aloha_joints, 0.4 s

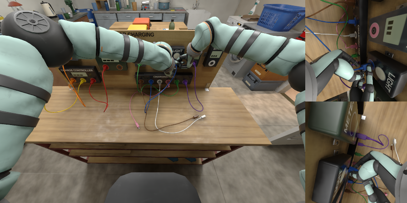R joints 98 55 -76 80 -107 79 -34, 645 -127 224, 55 68 -48, -15 -49 -86, 0, tips 13 30 104, 13 49 105, 6 38 52. L joints 119 26 -106 79 91 -36 -127, 620 -124 222, 70 -70 -13, 0 -18 98, 12, tips 13 -22 104, 13 -57 105, 5 -37 63. Torso joints 245. Base. Head 0 42. Camera 140 -1 507, 65 0 -76, 0 -100 0
[2.085, 0.462, -1.845, 1.376, 1.596, -0.625, -2.214, 0.15, 0.013, -0.022, 0.104, 0.013, -0.057, 0.105, 0.005, -0.037, 0.063, 1.712, 0.960, -1.333, 1.396, -1.872, 1.387, -0.598, 0.00, 0.013, 0.030, 0.104, 0.013, 0.049, 0.105, 0.006, 0.038, 0.052, 0.245, 0.000, 0.000, 0.000, 0.001, 0.741]

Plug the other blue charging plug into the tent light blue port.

[2.079, 0.461, -1.840, 1.363, 1.609, -0.626, -2.234, 0.02, 0.013, -0.029, 0.104, 0.014, -0.048, 0.105, 0.005, -0.037, 0.063, 1.712, 0.955, -1.333, 1.385, -1.871, 1.386, -0.603, 0.00, 0.017, 0.053, 0.093, 0.018, 0.024, 0.092, 0.006, 0.038, 0.053, 0.245, 0.000, 0.000, 0.000, 0.000, 0.741]
